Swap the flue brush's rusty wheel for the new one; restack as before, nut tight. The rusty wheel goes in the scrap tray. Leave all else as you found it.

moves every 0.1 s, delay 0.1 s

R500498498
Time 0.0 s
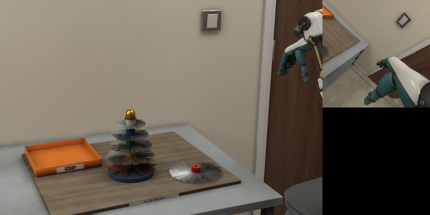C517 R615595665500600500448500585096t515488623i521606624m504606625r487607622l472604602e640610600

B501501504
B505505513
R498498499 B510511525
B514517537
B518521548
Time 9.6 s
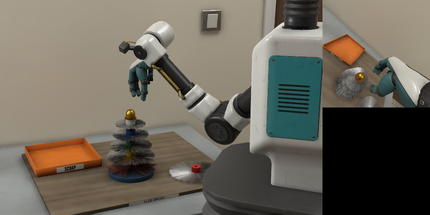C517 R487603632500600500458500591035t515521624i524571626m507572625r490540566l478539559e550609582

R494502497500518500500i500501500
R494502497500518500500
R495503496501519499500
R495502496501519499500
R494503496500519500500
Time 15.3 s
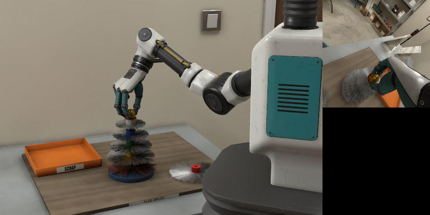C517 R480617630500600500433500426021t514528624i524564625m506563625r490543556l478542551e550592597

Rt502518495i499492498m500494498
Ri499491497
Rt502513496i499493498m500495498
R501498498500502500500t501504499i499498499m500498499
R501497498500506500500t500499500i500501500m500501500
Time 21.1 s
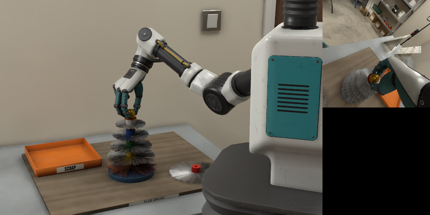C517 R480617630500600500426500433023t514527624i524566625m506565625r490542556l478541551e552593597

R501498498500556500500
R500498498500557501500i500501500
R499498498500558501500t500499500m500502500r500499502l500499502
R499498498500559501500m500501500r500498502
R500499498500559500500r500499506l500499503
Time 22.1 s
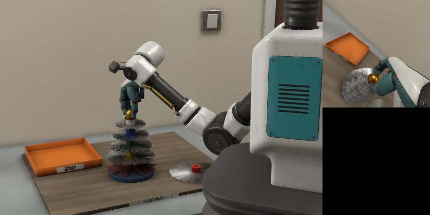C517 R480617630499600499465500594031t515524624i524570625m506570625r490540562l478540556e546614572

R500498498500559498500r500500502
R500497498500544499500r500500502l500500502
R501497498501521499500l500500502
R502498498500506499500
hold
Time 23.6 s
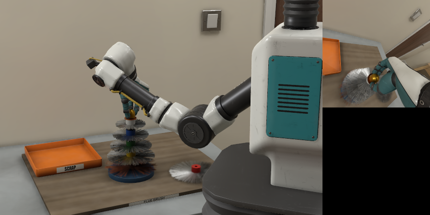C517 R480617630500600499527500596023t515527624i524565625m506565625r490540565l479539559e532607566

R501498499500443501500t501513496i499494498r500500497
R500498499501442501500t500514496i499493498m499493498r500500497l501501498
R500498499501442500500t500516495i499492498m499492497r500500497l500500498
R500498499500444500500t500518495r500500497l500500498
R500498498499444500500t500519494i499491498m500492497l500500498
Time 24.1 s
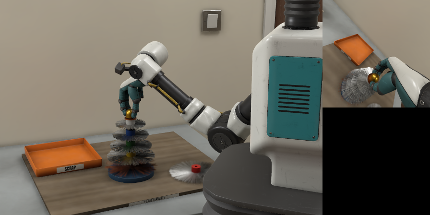C517 R480617630500600500435500576022t516528624i524565625m506564625r490540561l479540555e553614578

R500498498499444501500r500501497l500501498
R500498498499443501500l500501498
R500498498499444501500
R500498498499445500500
R500498498499445500500r499501499l500501499
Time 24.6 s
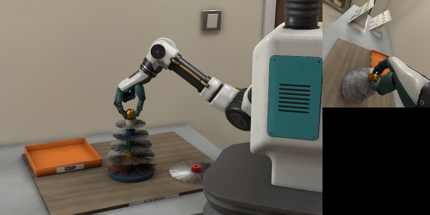C517 R480617630501600500401501489021t515528624i524565625m506564625r490541557l478541552e565602596

R500498499500446500500
R500498498500459501500
R501498497500480501500t500519494r500502499
hold
R501498498
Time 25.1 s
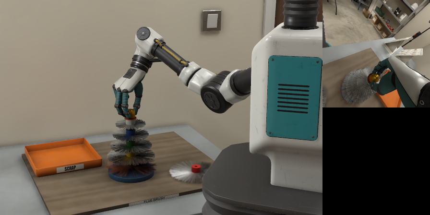C517 R480617630500600500434500425021t515528624i524564625m506564625r490542556l478542551e548591597

hold
hold
R501498498501502500500t501513497i499495498m500495498
R501497498501506500500t500503500i500499500m500499500
R501498498500523500500t500499500i500502500m500502500
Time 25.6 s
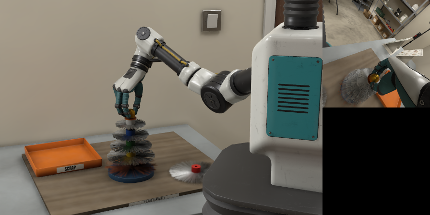C517 R480617630500600500434500425022t514528624i524565625m506564625r490543556l478542551e548591597

R501498499500541500500t500497500i500504500m500504500
R501498498500552500500t501497500i500504500
R501498498500555500500t501498500m500502500
R500498498500557500500
R499499498500559500500i500501500m500501500r500499501l500499501
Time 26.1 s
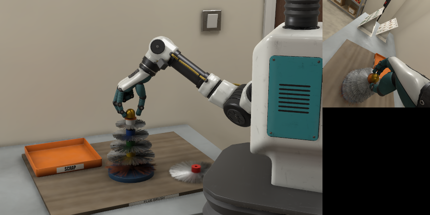C517 R481617630501600500400501491030t514524624i524569625m506568625r490543556l478542551e564601597

R499498498500559501500m500502500r500499502
R500498499501558500500r500498506l501498505
R500498499501557499500r500499504l501499503
R500499498500557499500t501500500r500499506l501499505
R501499498500559499500r500499505l500499504
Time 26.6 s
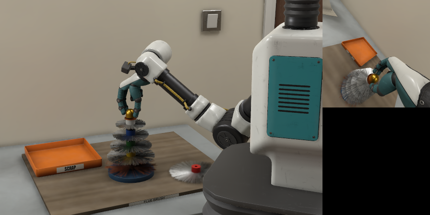C517 R480617630499600500439500579032t514523624i524570625m506570625r490541561l478540555e555613580

R501499498500559499500l500499504
R500498498500560499500
R500498498500559498500r500500501
R500498498500544498500
R500498498500521499500
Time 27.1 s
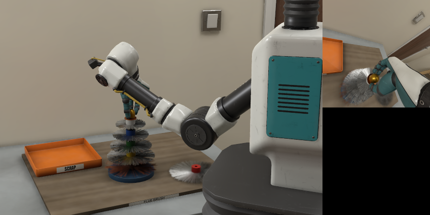C517 R480617630499600500535500594032t515523624i524570625m506570625r490540566l478539559e532607566

hold
hold
R501498498
hold
Rt500503500i500498500m500498500
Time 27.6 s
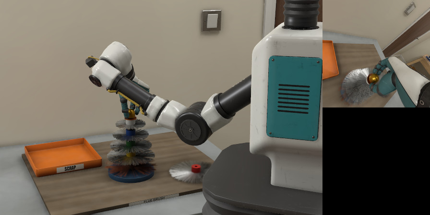C517 R480617630500600500544500590032t515523624i524570625m506570625r490540566l478539560e529604566

R500498498500499500500t500505500i500495500m500495500
R501498498500497500500t500505500m500495500
R501498498500496500500t500505500i500495500m500495500
R501499499500496500500t500504499i499497499m500498499
R500499499500497500500t501512496i499494498m500495497r500500498l501501498
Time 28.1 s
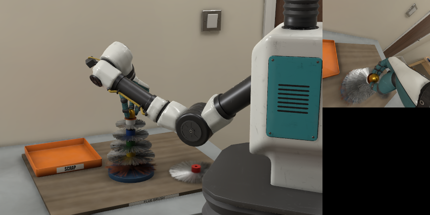C517 R480617629500600500540500591024t515527625i524566626m506566626r490540566l478539560e529605566

R500498499500496500500t501519494i498491497m500492496r500500497
R500498499500481500500t501520494i499491497m500492497r500500497l501501497
R501498499500461500500i499490497m500491497r500500497
R501498499500448500500r500500497l500500498
R501497499500443501500m500492497r500500497l500500498
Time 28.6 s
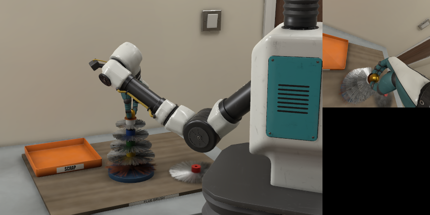C517 R480617629500600499505500600021t515529624i524565625m506565625r490540562l479540556e534609566

R501497499500442501500i498491498r500500497l500500498
R500498499500442501500
R500498498500443500500r500501497l500501498
R500498498500444500500
R500498498500444500500
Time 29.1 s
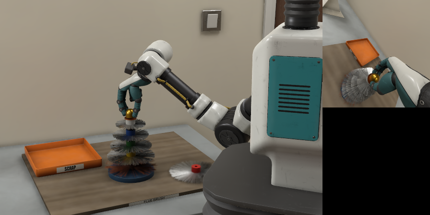C517 R480617630501600500419500559022t516529624i524565625m506565625r490541558l478541553e556613581

R500498498499443500500r500501499l500501498
R500498499499443500500
R500498499499444501500
R500498498499445501500r499501499
R500498499499445500500
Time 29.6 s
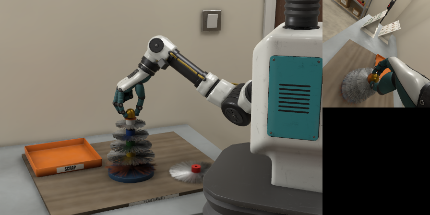C517 R480617630501600501406501466022t516529624i524565625m506565625r490542556l478542551e563600597

R500498498500455500500
R500498497500474501500
hold
hold
hold
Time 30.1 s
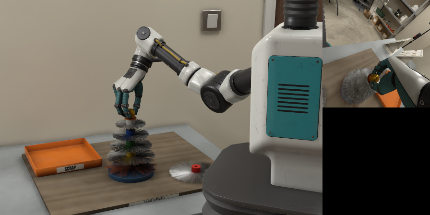C517 R480617630499600499435499424021t516528624i524565625m506565624r490543556l478542551e548591597

R501498498501502499500t500511497i499495499m500496499
R501497498501506499500t500501500i500499500m500499500
R501498498500523499500t500498500i500502500m500502500
R501498498500541500500t500497500i500504500m500504500
R501498498501552500500
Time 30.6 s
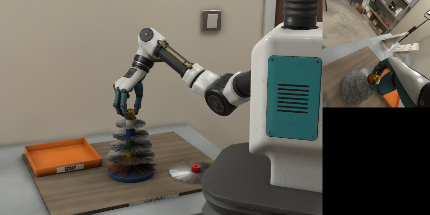C517 R480617630501600500421500439026t515525625i524566625m506566625r490543556l478542551e551593597

R501498498501556500500t501499500m500502500
R500498498500558501500t500499500i500501500r500499502l500499502
R499498498500559501500i500501500m500501500r500499504l500499503
R499498498500558501500r501497505l501498506
R500499499500556500500r500499506l501499504
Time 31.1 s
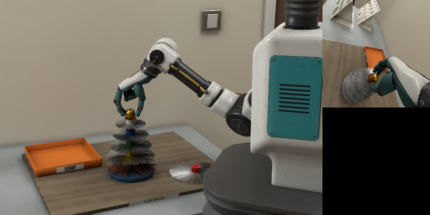C517 R480617629500600500405500531031t516524624i524570625m506569625r490541559l478541553e565606592

R500499499500556499500l500500503
R500499499500556499500r500501503l500500502
R501499498500557499500r500500502
R501499498500560499500r500500502l501500501
R500498497500560498500l501500501
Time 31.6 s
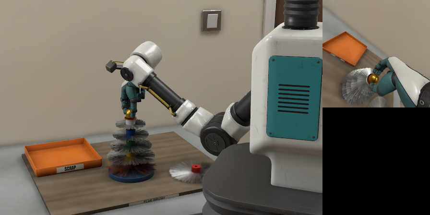C517 R480617630499600499473500596031t515524624i524570626m506570625r490540565l478540558e546614572

R500498497500560498500r500500501
R500498498500545498500l500499501
R500498498500524499500
hold
hold
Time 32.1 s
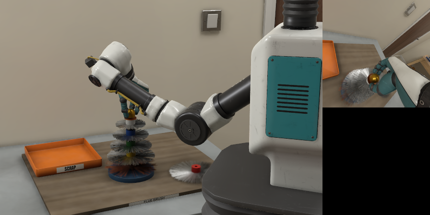C517 R480617630500600500544500590031t515524624i524570626m506570625r490540566l478539559e529604566

hold
R501498498500498500500t500505500i500494500m500496500
R501498499500497500500
R501499499500496500500t499505500i500494500m500496500
R501499499500496500500t499500500i500499500m500496501
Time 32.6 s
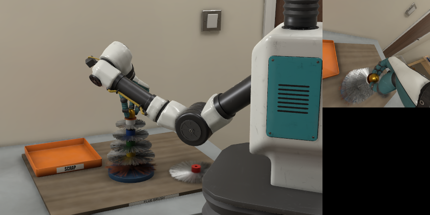C517 R480617629500600500542500591025t516526625i524566626m506567625r490540566l478539559e529604566

R501498499500496500500m500496500
R500498499500493500500t500508498i499494499m500498499r500500499
R500498499500475500500t501517495i499491497m500496497r500500497l501501498
R501498498500456500500
R501498499501445500500t502516496i499491498m500495498r500500497l501501497
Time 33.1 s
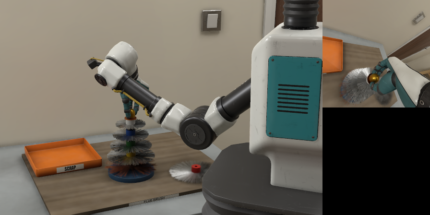C517 R480617630500600499518501598022t515527624i524564625m506565625r490540564l479539558e532607566

R501498499501443501500t502517496i498490498m500494498r500500497
R500498499500442501500t502519495i498489497m500493497r500500497l500500498
R500498499500442500500t502521494i498488496m500492497r500500497l500500498
R500498499500443500500l500500498
R500498498500444500500r500501497l500501498
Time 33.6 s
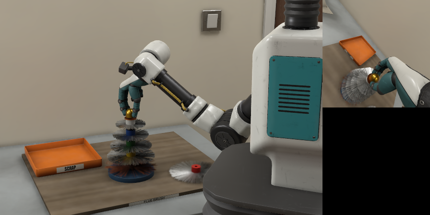C517 R480617630501600500428500569021t515528624i524564626m506564625r490540560l479540554e553613578

R500498498499444500500l500501498
R500498498499443500500
R500498498499443501500r500501498l500501498
R501498498499444501500
R501498498499445501500
